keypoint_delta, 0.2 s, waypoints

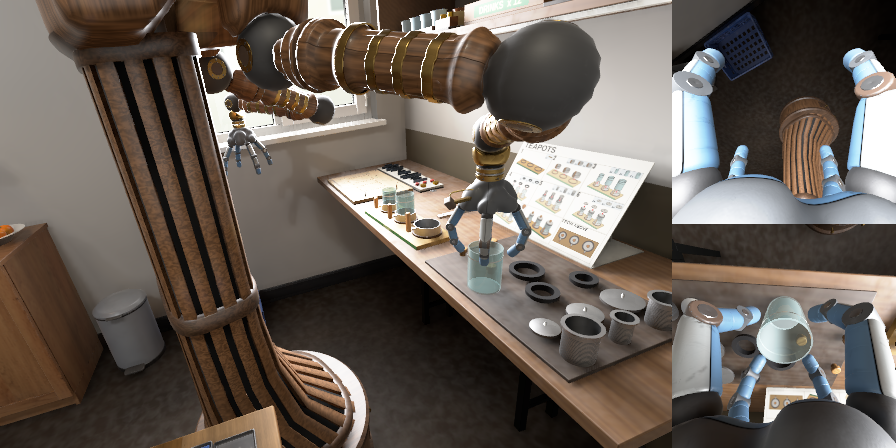R 322 445 792, 0 100 0, 41 0 91, 95, tips 0 -57 178, 58 0 179, 0 57 179, -57 0 179. L -445 360 1601, 0 100 0, 81 0 59, 195, tips 0 110 179, 110 0 179, 0 -110 179, -110 0 179. Base. Camera 570, -5 39 92, 99 12 0

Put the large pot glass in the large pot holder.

R500508501509500517491501479t500511500i488500500m500488500r512500500 L499500501502501497501500499 B500499500
